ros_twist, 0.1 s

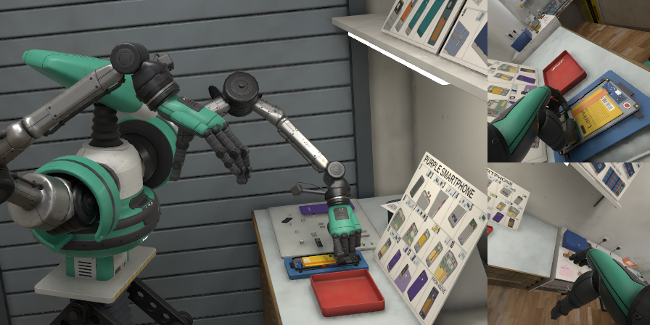R 415 -413 1301, 0 0 -100, 100 0 0, 96, tips 15 -12 123, 21 106 124, 4 106 125, -13 107 122, -28 104 102. L 515 236 870, 1 -1 -100, -29 96 -1, 8, tips 17 -31 106, 18 -62 108, 7 -45 64, -10 -42 57, -22 -41 52. Base. Camera 797 -1554 1650, -26 93 -27, 96 25 -9

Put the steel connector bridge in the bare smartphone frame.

right_twist: {linear: {x: 0.000, y: 0.000, z: 0.000}, angular: {x: 0.00, y: 0.00, z: 0.00}}
right_gripper: {position: 0.096}
right_thumb: {thumb_x: 0.000, thumb_y: 0.000, thumb_z: 0.000}
right_index: {index_x: 0.000, index_y: 0.000, index_z: 0.000}
right_middle: {middle_x: 0.000, middle_y: 0.000, middle_z: 0.000}
right_ring: {ring_x: 0.000, ring_y: 0.000, ring_z: 0.000}
right_little: {little_x: 0.000, little_y: 0.000, little_z: 0.000}
left_twist: {linear: {x: 0.003, y: 0.003, z: -0.006}, angular: {x: 0.00, y: 0.01, z: 0.04}}
left_gripper: {position: 0.003}
left_thumb: {thumb_x: 0.000, thumb_y: 0.000, thumb_z: 0.000}
left_index: {index_x: 0.000, index_y: 0.000, index_z: 0.000}
left_middle: {middle_x: 0.000, middle_y: 0.000, middle_z: 0.000}
left_ring: {ring_x: 0.000, ring_y: 0.000, ring_z: 0.000}
left_little: {little_x: 0.000, little_y: 0.000, little_z: 0.000}
cmd_vel: {linear: {x: 0.000, y: 0.000}, angular: {z: 0.00}}
